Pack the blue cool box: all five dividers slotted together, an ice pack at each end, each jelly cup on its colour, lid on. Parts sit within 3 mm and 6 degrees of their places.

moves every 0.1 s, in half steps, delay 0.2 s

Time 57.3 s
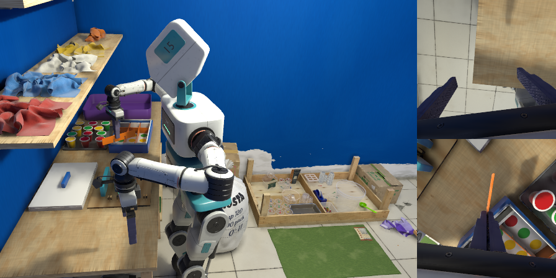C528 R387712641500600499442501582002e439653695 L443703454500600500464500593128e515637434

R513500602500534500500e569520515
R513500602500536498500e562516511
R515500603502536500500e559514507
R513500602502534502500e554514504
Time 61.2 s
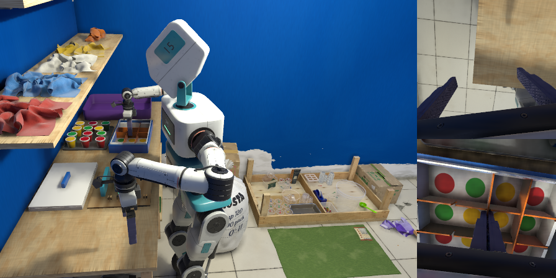C528 R393733686500600500493500600013e466660699 L443703454500600500464500593128e515637434

hold
hold
hold
hold
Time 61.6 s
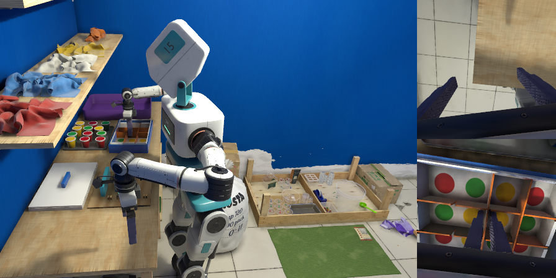C528 R393733686500600500493500600014e466660699 L443703454500600500464500593128e515637434

R500486500
R500472500
R500456500
R501444496500498500500e500504500
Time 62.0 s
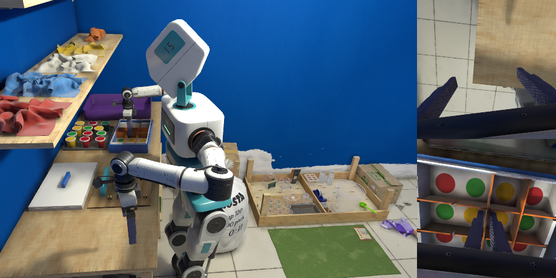C528 R393730686500600500493500600014e466659699 L443703454500600500464500593128e515637434

R498446472500490500500e492506500
R493458442500482500500
R490478418500474500500
R487494405500468500500
